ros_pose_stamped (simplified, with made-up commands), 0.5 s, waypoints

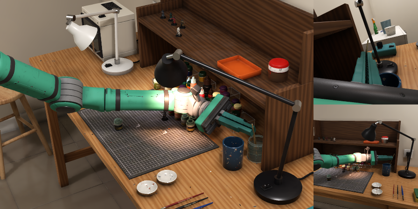R 388 -734 887, -46 -89 0, -80 42 -43, 3. Camera -922 -889 1752, 82 28 -51, 30 -95 -5
pose: {position: {x: 0.3877, y: -0.7343, z: 0.8872}, orientation: {x: 0.222, y: -0.670, z: 0.492, w: 0.510}}
gripper: {position: 0.0032}

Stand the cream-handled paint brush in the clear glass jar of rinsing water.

pose: {position: {x: 0.3946, y: -0.7368, z: 0.8835}, orientation: {x: 0.234, y: -0.672, z: 0.470, w: 0.523}}
gripper: {position: 0.0002}
